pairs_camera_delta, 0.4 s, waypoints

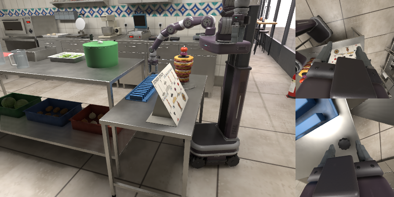R 57 -278 2022, 4 91 41, -83 -20 53, 67. L 471 -307 1036, 1 95 32, -67 25 -70, 77. Base. Camera 1328, -3 -91 -41

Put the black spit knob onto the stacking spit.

R: position x=+2 y=+23 z=+9 rotation rx=-0.1 ry=+0.2 rz=+0.4 grip=-6 | L: position x=+0 y=+0 z=+0 rotation rx=+0.1 ry=+0.0 rz=+0.0 | base forward=+0 left=+0 turn_left=+0.0
